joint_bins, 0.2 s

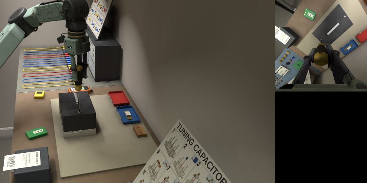R joints -57 118 62 107 -126 -104 -17, 609 -54 292, 2 -2 -100, 71 70 0, 31. Torso joints 618. Base. Camera 473 -1078 750, 31 84 -45, 95 -31 7

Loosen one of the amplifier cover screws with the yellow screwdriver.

128 128 128 129 130 128 36 46 128 128 128 128
